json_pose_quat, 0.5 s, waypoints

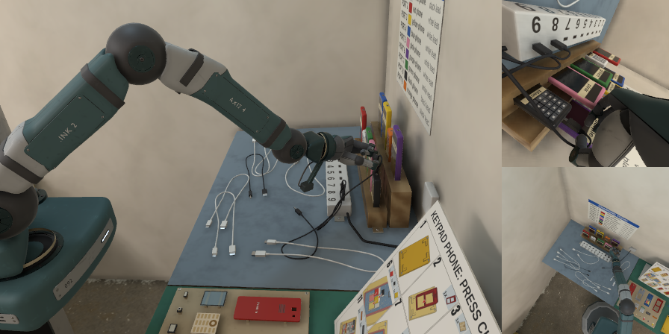R 721 374 157, 94 -12 -31, 10 99 -7, 9, tips 18 30 107, 18 64 107, 7 44 74. Base. Camera 601 -485 606, -19 87 -46, 98 16 -11
{"arm": {"position": [0.721, 0.374, 0.157], "rotation": [0.584, 0.018, 0.810, -0.059], "gripper": 0.009, "thumb": [0.018, 0.030, 0.107], "index": [0.018, 0.064, 0.107], "middle": [0.007, 0.044, 0.074]}, "base": [0.000, 0.000, 0.000]}

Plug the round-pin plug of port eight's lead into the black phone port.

{"arm": {"position": [0.721, 0.371, 0.158], "gripper": 0.001, "thumb": [0.018, 0.035, 0.107], "index": [0.019, 0.056, 0.108]}}
